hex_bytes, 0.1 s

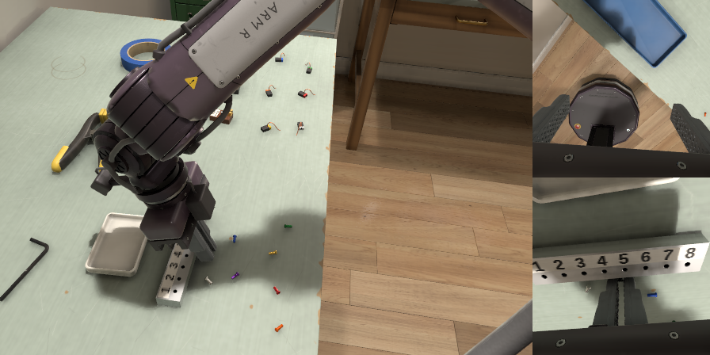R -61 526 365, 34 94 -5, 15 0 99, 6. L 59 317 -11, 0 100 0, -49 0 87, 110. Camera 545, 3 72 70, 100 -5 0

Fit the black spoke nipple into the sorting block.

7FC7FE7E77F581C804EF7800800800800800800000
